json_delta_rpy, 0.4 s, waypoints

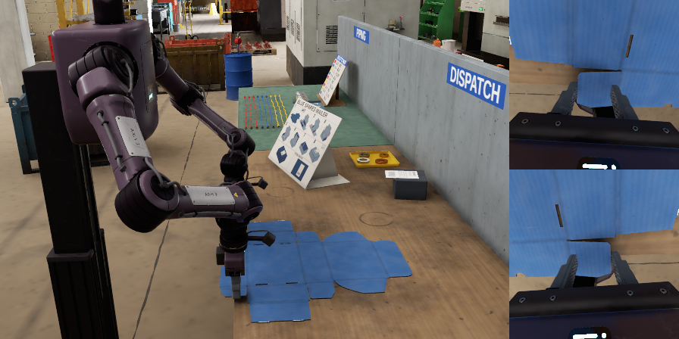R 328 -152 31, 0 10 -100, 0 -100 -10, 52. L 327 169 31, 0 -10 -100, 1 -100 10, 51. Base. Camera 370 -1314 759, 1 94 -34, 100 -3 -4

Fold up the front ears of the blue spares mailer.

{"right": {"position": {"x": -1.4, "y": 32.7, "z": 38.6}, "rotation": {"roll": 8.3, "pitch": 0.0, "yaw": -0.1}, "grip": 0.45}, "left": {"position": {"x": -0.9, "y": -32.5, "z": 38.6}, "rotation": {"roll": -8.4, "pitch": -0.3, "yaw": -0.1}, "grip": 0.45}, "base": {"forward": -0.1, "left": 0.0, "turn_left": 0.0}}
